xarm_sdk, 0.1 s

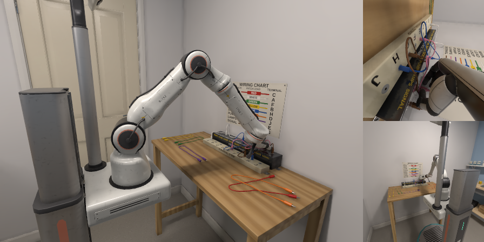R 819 -57 86, 84 -14 -52, 17 98 1, 4, tips 25 48 155, 25 85 157, 9 61 106, -14 57 93, -30 57 83. Base. Camera -81 -642 472, 48 84 -24, 87 -50 1
arm.set_servo_cartesian([819.5, -57.0, 86.4, 178.5, 58.7, 168.7])
arm.set_gripper_position(24)
arm.move_thumb(24.9, 48.1, 154.6)
arm.move_index(25.2, 85.1, 156.9)
arm.move_middle(9.2, 61.3, 105.5)
arm.move_ring(-13.9, 57.3, 92.8)
arm.move_little(-30.4, 56.8, 82.8)
base.move(0.0, 0.0, 0.0)

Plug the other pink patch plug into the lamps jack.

arm.set_servo_cartesian([821.6, -57.9, 100.3, 178.4, 58.7, 168.6])
arm.set_gripper_position(27)
arm.move_thumb(25.2, 47.9, 154.8)
arm.move_index(24.7, 84.9, 156.3)
arm.move_middle(9.2, 61.5, 105.8)
arm.move_ring(-13.9, 57.3, 93.5)
arm.move_little(-30.5, 55.8, 84.2)
base.move(0.0, 0.1, 0.0)
